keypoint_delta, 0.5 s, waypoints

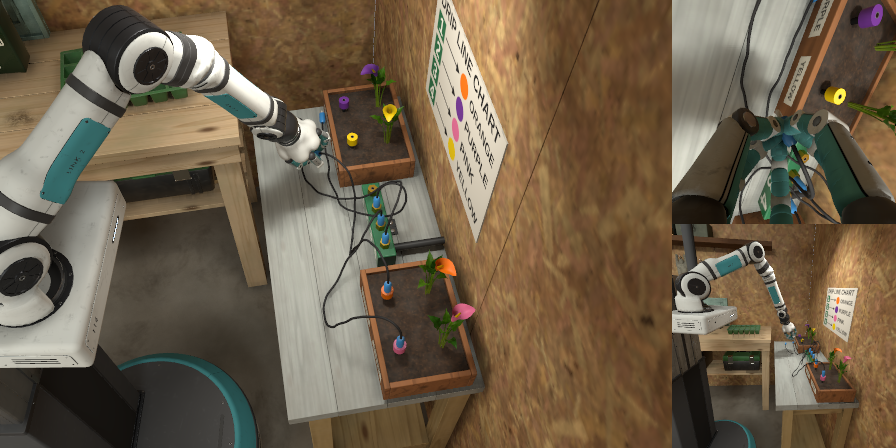R -75 1201 972, 31 88 36, 92 -18 -36, 11, tips 0 -10 144, 9 -3 144, 13 9 145, -13 8 145, -9 -3 144. Base. Camera 1342, -2 84 54, 100 2 0

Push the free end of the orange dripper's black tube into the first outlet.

R500458484536489498514487510t500507496i489503493m487492492r514490491l512504492 B500500500
